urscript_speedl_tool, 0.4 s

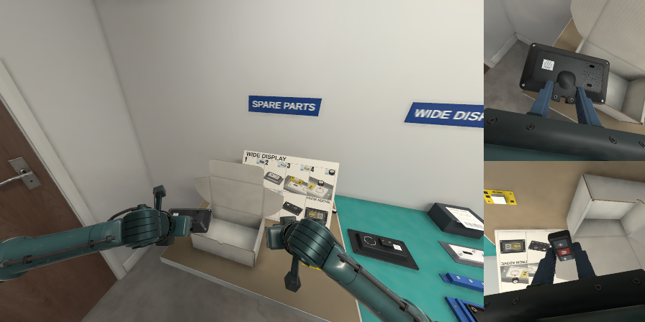R 112 418 328, -4 75 67, -100 1 -6, 29. L -188 421 361, 2 75 67, 100 0 -2, 36. Base. Camera 605, 0 47 88, 100 0 0

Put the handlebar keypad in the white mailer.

speedl(in_tool([0.000, 0.000, 0.000, 0.00, 0.00, 0.00]), a=5) # right
rq_move(255) # right
speedl(in_tool([0.000, 0.000, 0.000, 0.00, 0.00, 0.00]), a=5) # left
rq_move(255) # left
set_base([0.020, 0.167, -0.113])
